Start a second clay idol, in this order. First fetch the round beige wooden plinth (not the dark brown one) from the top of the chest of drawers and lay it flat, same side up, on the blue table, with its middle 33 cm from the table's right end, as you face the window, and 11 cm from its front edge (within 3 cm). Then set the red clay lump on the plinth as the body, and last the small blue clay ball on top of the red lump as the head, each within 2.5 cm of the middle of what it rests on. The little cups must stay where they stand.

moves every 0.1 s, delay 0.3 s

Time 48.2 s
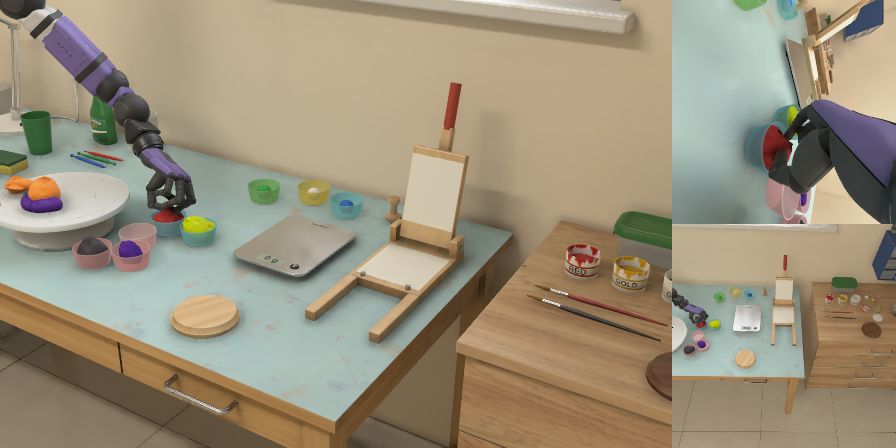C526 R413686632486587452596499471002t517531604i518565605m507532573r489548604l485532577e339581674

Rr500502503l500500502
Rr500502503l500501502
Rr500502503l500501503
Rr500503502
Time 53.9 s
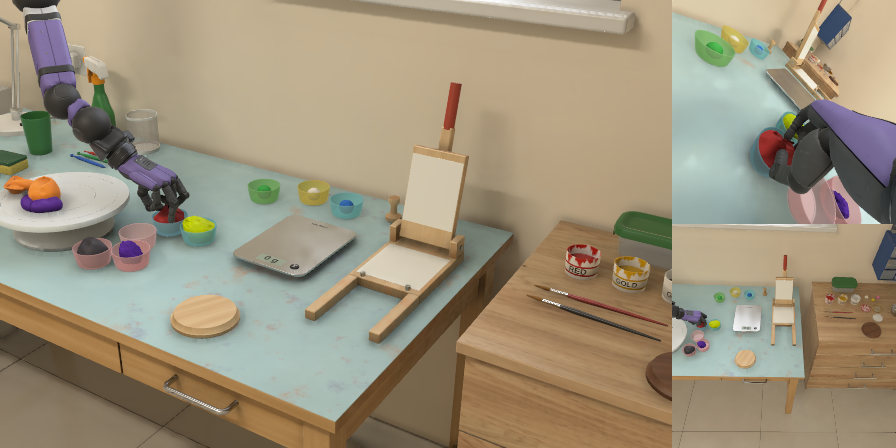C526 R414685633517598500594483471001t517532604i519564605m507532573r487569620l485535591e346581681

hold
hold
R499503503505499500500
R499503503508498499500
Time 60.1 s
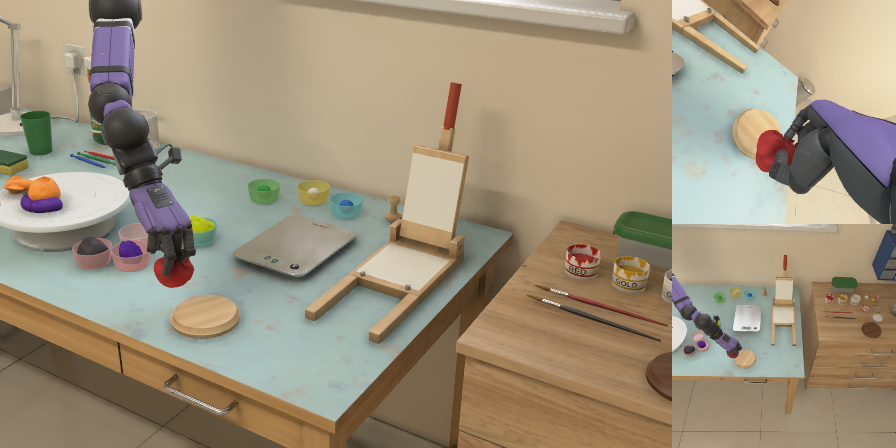C526 R437670551494600499568503427001t517532604i518564605m507532573r487570620l485535591e402581639

hold
hold
hold
hold
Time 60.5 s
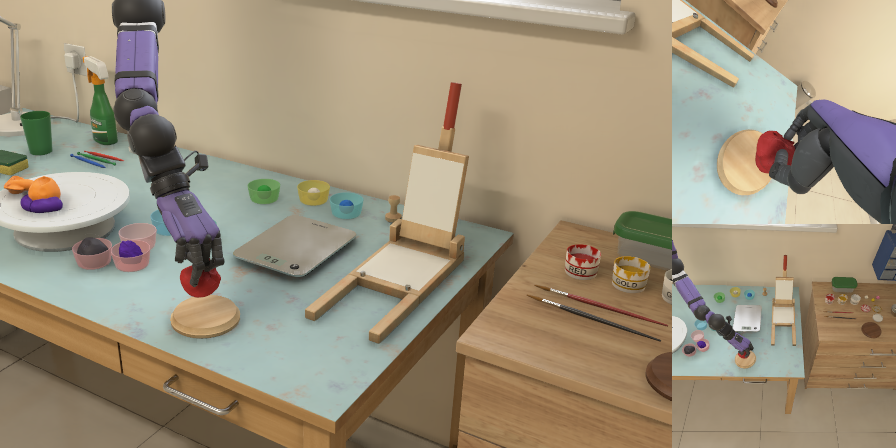C526 R445670546494600499568503427001t517532604i518564605m507532573r487570620l485535591e409581635

hold
R500505500499500501500
R500510501498500502500
R500514502498500502500
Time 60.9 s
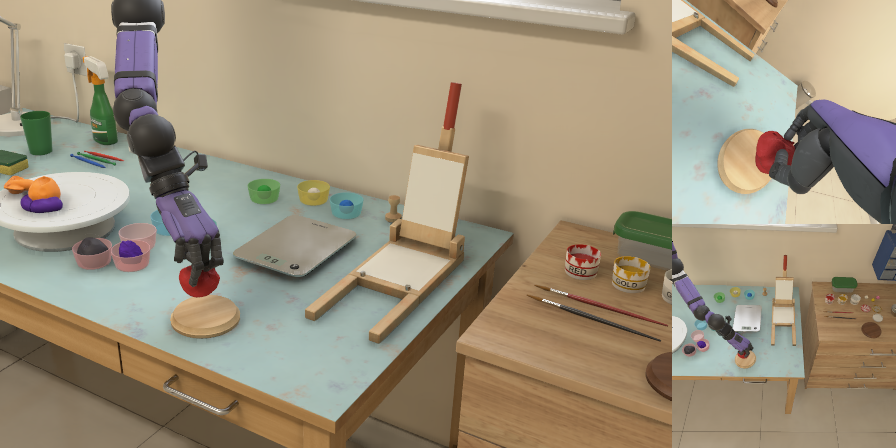C526 R445670546494600499568503427001t517532604i518564605m507532573r487570620l485535591e408581635

R500515501498500503500
R501514500497500503500
R501512501497500502500
R500510502498500502500
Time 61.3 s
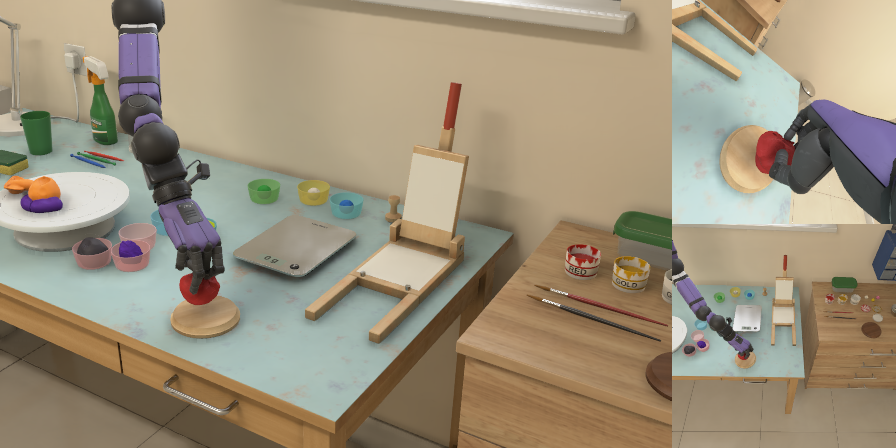C526 R444676546491599496568504427001t517532604i518564605m507532573r487570620l485535591e409581634

R499508501
R500504500
hold
hold
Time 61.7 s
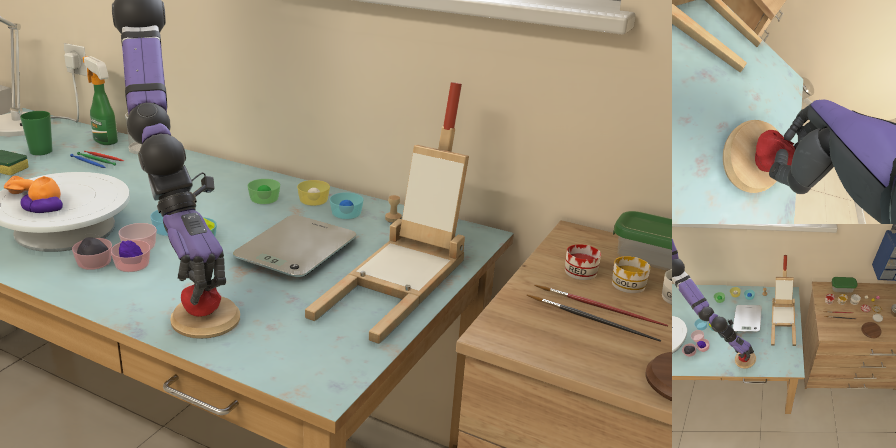C526 R445680547488599493568503427000t517532604i518563605m507532573r487570620l485535591e409581633

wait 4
R500500501
hold
hold
hold
R500501500
R500502500
hold
hold
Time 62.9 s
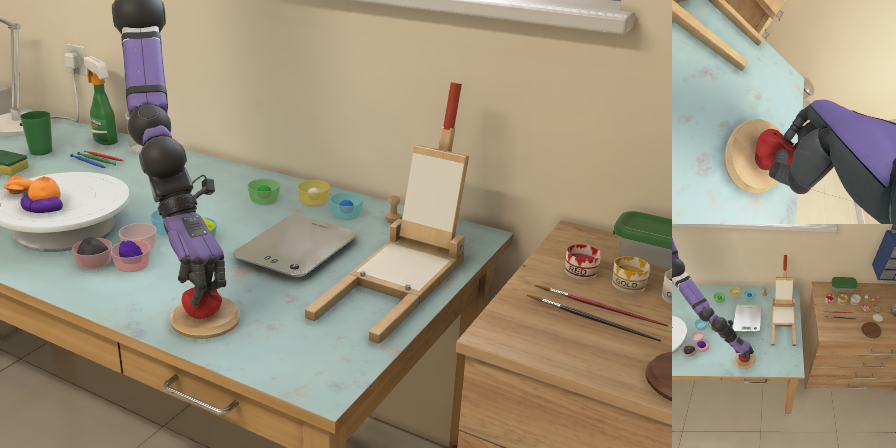C526 R445681547488599493568503427000t517533604i518563605m507532573r487570620l485535591e409581633

R500501501496500505500
R500500501492499510500
R501500502491499511500
R500500501491500511500
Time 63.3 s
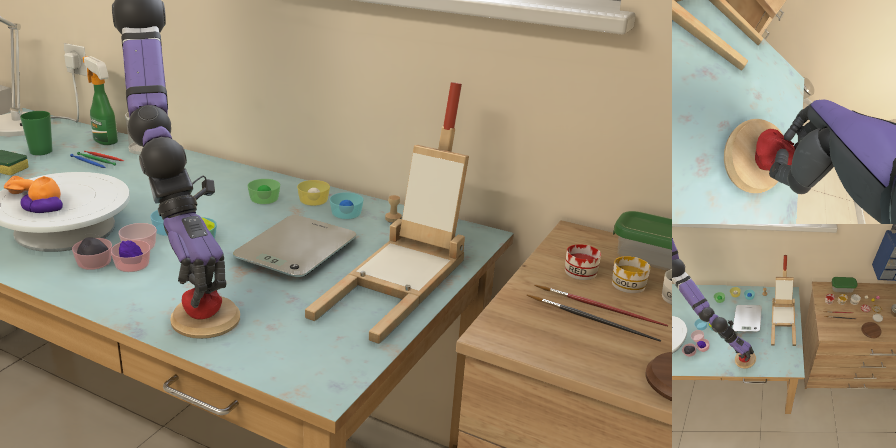C526 R444681546485598491568503427000t517533603i518563605m507532573r487570620l485535591e409581633

R501499501491500511500
R501499501492499510500
R500500501496499506500
R500500500
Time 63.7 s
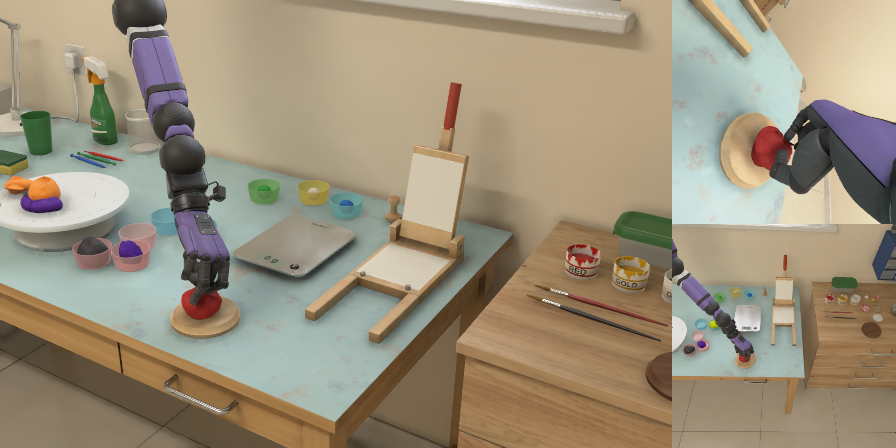C526 R444681546470593477568504427000t517533603i518563605m507532573r487570620l485535591e409581636

hold
hold
Rt500495501i499504501m499504513r501481490l501498492
Rt499486503i498514500r504463462l498497480
Rt499486503i498517500r504469466
